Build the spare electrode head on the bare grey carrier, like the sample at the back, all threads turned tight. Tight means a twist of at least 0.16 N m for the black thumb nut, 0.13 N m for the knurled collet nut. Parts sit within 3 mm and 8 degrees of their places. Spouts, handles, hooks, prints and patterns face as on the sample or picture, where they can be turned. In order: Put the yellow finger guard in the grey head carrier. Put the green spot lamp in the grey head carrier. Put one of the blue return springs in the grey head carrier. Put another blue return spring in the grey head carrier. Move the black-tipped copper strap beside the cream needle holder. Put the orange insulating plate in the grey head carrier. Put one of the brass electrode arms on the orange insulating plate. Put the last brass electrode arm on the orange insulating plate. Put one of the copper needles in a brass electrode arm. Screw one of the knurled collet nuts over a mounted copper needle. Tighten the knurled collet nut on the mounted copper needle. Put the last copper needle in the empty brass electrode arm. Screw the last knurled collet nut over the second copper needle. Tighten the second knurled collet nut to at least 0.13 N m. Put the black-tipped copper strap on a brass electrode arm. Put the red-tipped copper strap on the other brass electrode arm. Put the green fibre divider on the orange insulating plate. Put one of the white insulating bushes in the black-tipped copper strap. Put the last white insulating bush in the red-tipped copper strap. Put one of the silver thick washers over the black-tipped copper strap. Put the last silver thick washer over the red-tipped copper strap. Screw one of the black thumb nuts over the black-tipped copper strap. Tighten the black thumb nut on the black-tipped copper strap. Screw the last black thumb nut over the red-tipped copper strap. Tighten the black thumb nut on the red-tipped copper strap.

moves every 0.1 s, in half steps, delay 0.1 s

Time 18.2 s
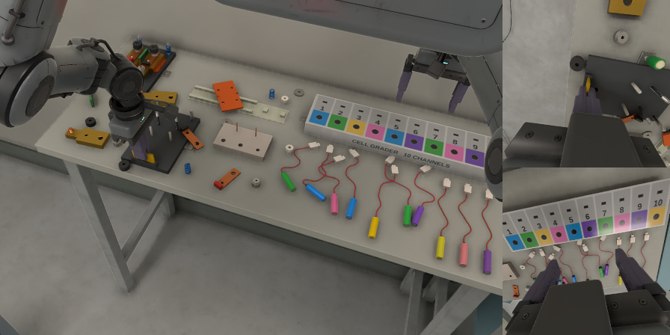C550 R593659432500600500594500467094e587601342 L444694424502600499535500594002e431584358

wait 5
L498500502
hold
hold
L498504500
L500510500
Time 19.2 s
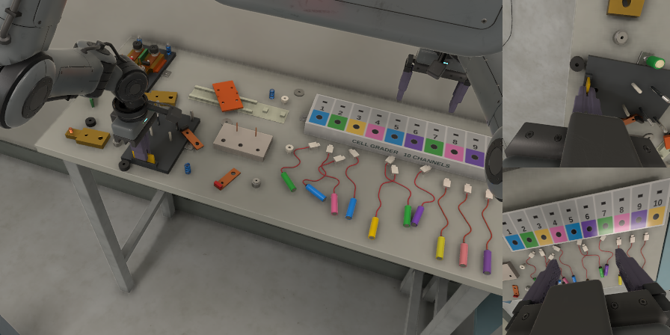C550 R593659432500600500594500467094e587601342 L444695424500600500534500594002e431584357

L500512500
L500512500
L500516500
L500520500
hold
hold
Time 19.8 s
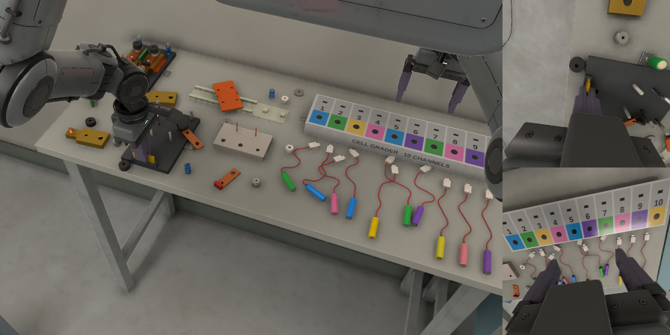C550 R593659432500600500594500467094e587601342 L444696424500600500535500594002e431584358

L500512500
L500506500
L500504500
hold
hold
L500504500500500500523
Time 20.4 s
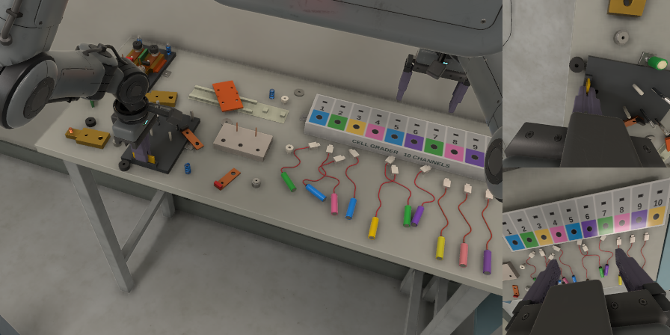C550 R593659432500600500594500467094e587601342 L444696424500600500535500594002e431584358

hold
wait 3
L500500500
hold
hold
L500496500
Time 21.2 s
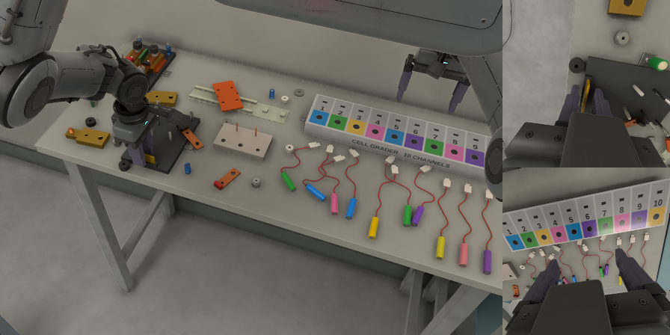C550 R593659432500600500594500467094e587601342 L444696424500600500534500594025e431584358

L500480500
L497466507500502500500e491490494
L486464542500508500500e486502523
L475468578500514500500e489516557
L469478600500516500500e491522581
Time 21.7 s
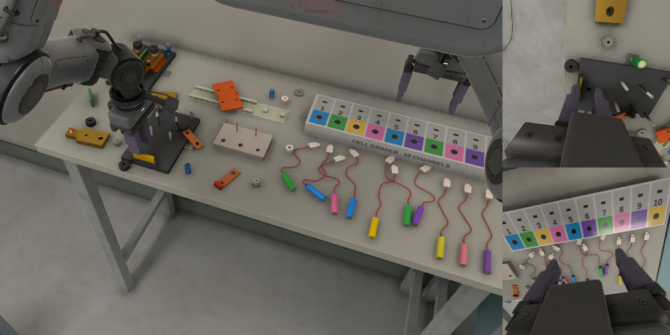C550 R593659432500600500594500467094e587601342 L441688432500600500540500592025e429585363

L468488598500516500500e491520589
L473492583500512500500
L481496559500508500500
L491498528
L497500507
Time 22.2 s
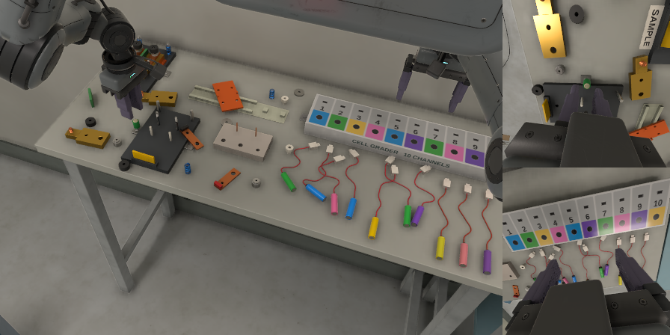C550 R593659433500600500594500467094e587601342 L435686451500600500549500587025e427588380

hold
hold
L502524500
L502548498
L502546498
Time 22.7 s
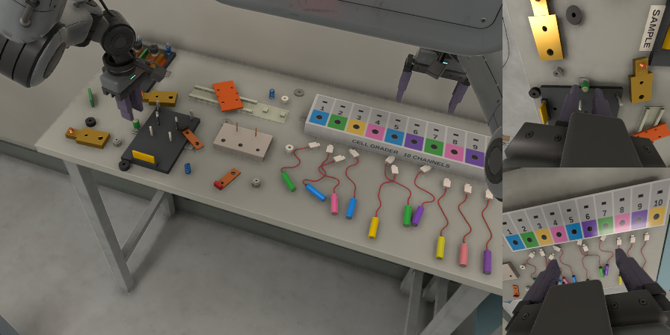C550 R593659432500600500594500467094e587601342 L435690451500600500549500587025e428588380

L500530500500502500500
L498514500
L498504500
hold
hold
hold
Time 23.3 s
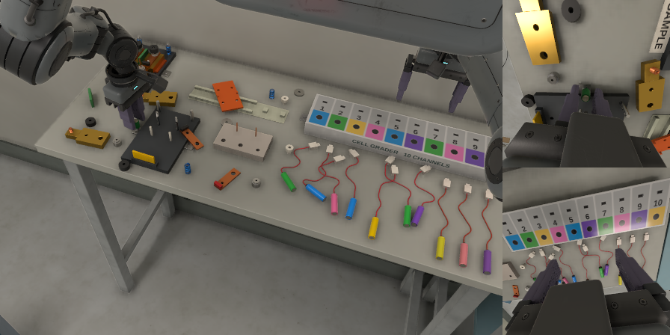C550 R593659432500600500594500467094e587601342 L435696451500600500549500587025e429589383

hold
L502500500
hold
hold
hold
L500500500500500500483
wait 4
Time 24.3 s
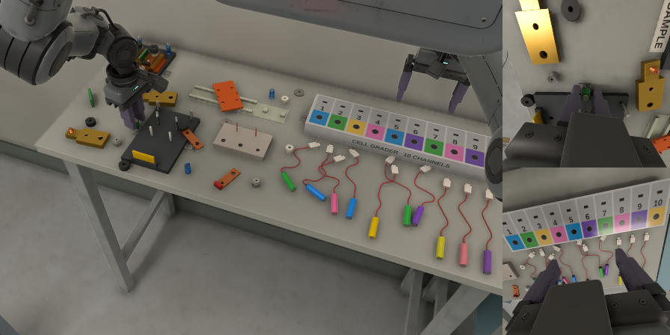C550 R593659432500600500594500467094e587601342 L436696451500600500549500587014e429589383

hold
hold
L500500500500500500495
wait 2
L500484500
L501468496500508500500
L507454484500536500500
L515450471500568500500
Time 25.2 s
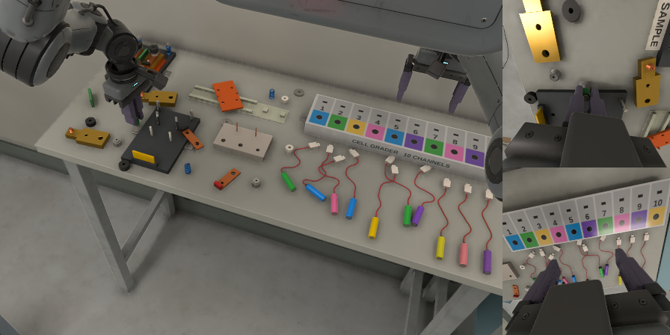C550 R593659432500600500594500467094e587601342 L436692451500600500552500586013e428589381

L523464453498582500500e444456482
L531484439498582500500e446454484
L534494432500582500500
L532502433500582498500
L526522446500582498500
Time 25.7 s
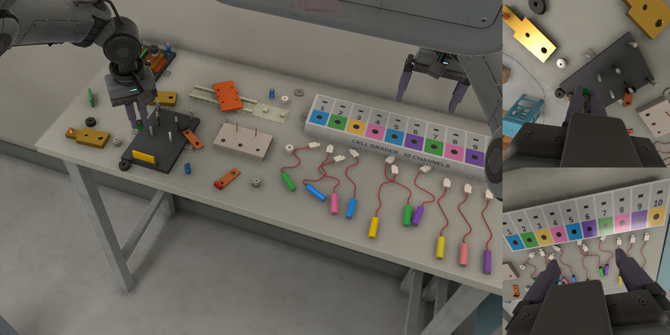C550 R593659432500600500594500467094e587601342 L443684435499600500598500521013e412575376

L519540464500580500500
L509542482500560500500
L501534496500536500500
L500520500500518500500
L500506500
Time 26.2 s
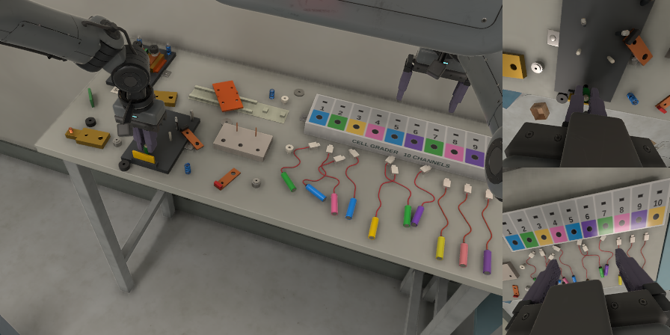C550 R593659432500600500594500467094e587601342 L447693428500600500595500468013e410574381

hold
hold
L500506500
L500512500
hold
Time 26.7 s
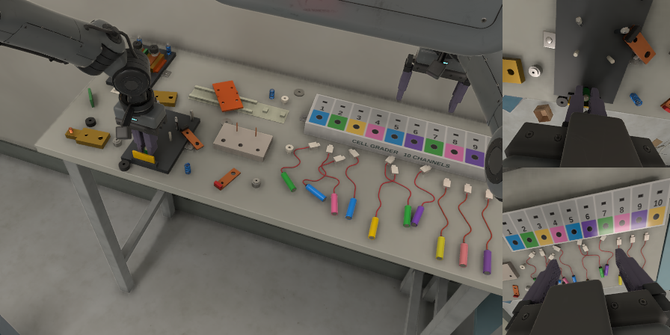C550 R593659432500600500594500467094e587601342 L447695428500600500594500466013e411575382

hold
hold
L500506500
L500510500
L500512500
L500514500
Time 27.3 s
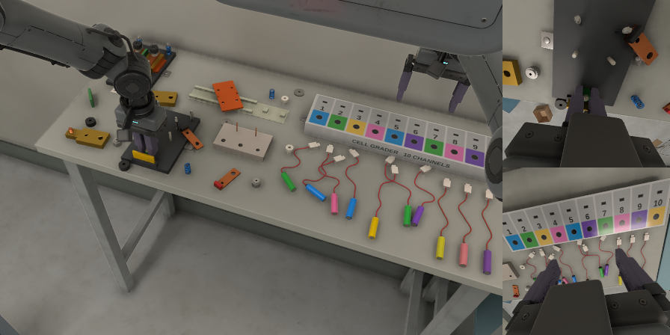C550 R593659432500600500594500467094e587601342 L447697428500600500594500466013e411576382

L500516500
L500520500
hold
hold
L500512500
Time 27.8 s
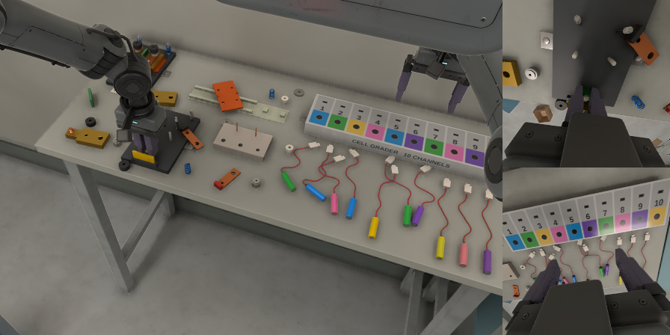C550 R593659432500600500594500467094e587601342 L447697428500600500594500466014e412576382

L500506500
L500504500
hold
hold
L500504500500500500510
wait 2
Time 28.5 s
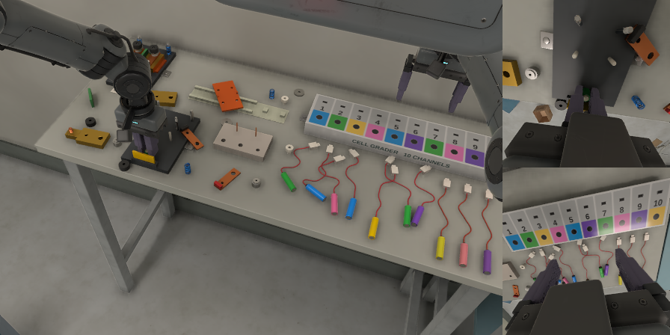C550 R593659432500600500594500467094e587601342 L447697428500600500594500466014e411576382

hold
hold
hold
L500492500
L500478500
L512462510
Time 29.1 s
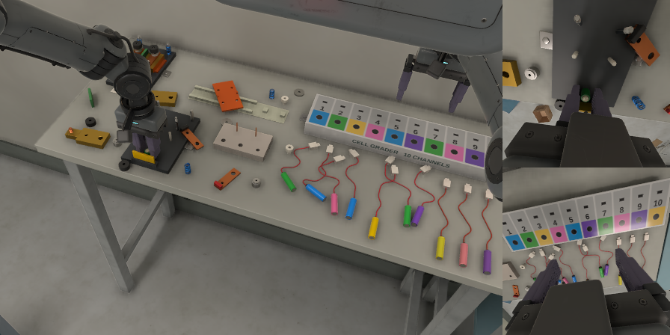C550 R593659432500600500594500467094e587601342 L447696428500600500594500466024e411575382

L534452526
L555458542
L570474554
L579486558
L581494560
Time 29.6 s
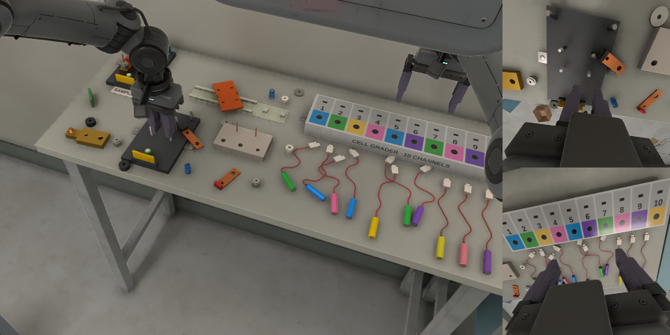C550 R593659432500600500594500467094e587601342 L460686438500600500594500466024e417581387

L581500562
L579504560
L579506558
L579506560
L581506560
